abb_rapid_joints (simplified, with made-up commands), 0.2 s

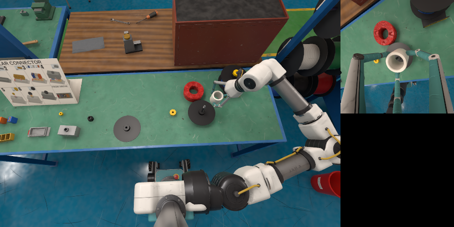R joints 102 77 -84 114 -81 84 -2, 481 -272 194, 23 23 -95, -73 -60 -32, 52, tips 0 -28 197, 29 18 199, -29 17 199. Torso joints 305. Base. Camera 94 -14 984, 36 -1 -93, -5 -100 -1
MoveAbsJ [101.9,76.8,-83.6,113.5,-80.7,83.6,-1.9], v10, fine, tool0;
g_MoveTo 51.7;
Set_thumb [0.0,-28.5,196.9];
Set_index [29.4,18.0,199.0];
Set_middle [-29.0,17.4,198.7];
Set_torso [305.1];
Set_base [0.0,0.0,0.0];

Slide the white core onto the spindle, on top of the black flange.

MoveAbsJ [102.7,73.6,-84.6,117.6,-80.0,83.1,2.5], v300, fine, tool0;
g_MoveTo 37.1;
Set_thumb [0.0,-1.1,188.2];
Set_index [-18.5,-6.2,178.1];
Set_middle [19.0,-3.6,178.7];
Set_base [0.1,0.0,0.0];
